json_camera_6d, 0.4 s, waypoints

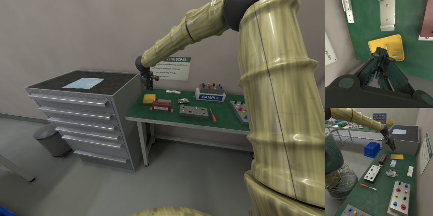R -95 -150 816, 6 43 90, -50 79 -34, 0. Base. Camera 465, 0 -82 -57
{"arm": {"position": [-0.095, -0.150, 0.816], "rotation": [0.864, 0.432, -0.258, -0.500, 0.795, -0.344], "gripper": 0.000}, "base": [0.000, 0.000, 0.000]}

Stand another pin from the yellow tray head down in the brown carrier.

{"arm": {"position": [-0.122, -0.114, 0.881], "rotation": [0.976, 0.186, -0.112, -0.210, 0.670, -0.712], "gripper": 0.026}, "base": [0.000, 0.000, 0.000]}
